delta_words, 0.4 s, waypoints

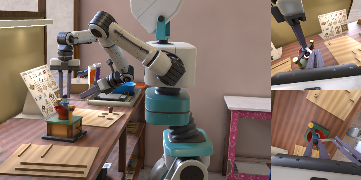R -312 374 1753, -1 100 0, 100 1 9, 22. L -229 378 1781, -78 48 40, 46 0 89, 6. Base. Camera 573, 1 19 98, 100 -3 0

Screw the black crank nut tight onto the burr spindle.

R left 1 away 1 cw 51 close 10 L left 1 down 6 near 1 tipright 1 close 6 B500500500
